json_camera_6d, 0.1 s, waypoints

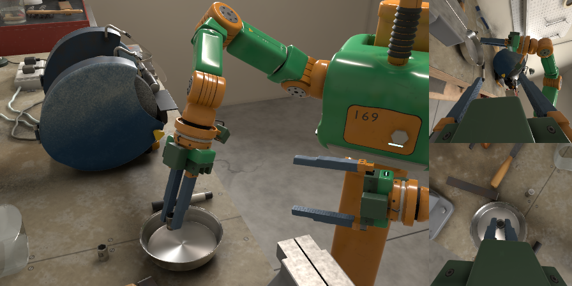R -73 129 702, -26 94 23, -72 -35 59, 16. L 143 72 676, -91 -11 41, -3 -95 -32, 80. Camera 544, 0 -87 -49
{"right": {"position": [-0.073, 0.129, 0.702], "rotation": [-0.639, 0.012, -0.769, -0.723, -0.351, 0.595], "gripper": 0.016}, "left": {"position": [0.143, 0.072, 0.676], "rotation": [-0.419, 0.299, -0.857, -0.031, -0.948, -0.316], "gripper": 0.080}}

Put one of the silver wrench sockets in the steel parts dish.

{"right": {"position": [-0.072, 0.154, 0.720], "rotation": [-0.639, 0.013, -0.769, -0.723, -0.351, 0.595], "gripper": 0.000}, "left": {"position": [0.143, 0.072, 0.676], "rotation": [-0.419, 0.299, -0.857, -0.031, -0.948, -0.316], "gripper": 0.080}}
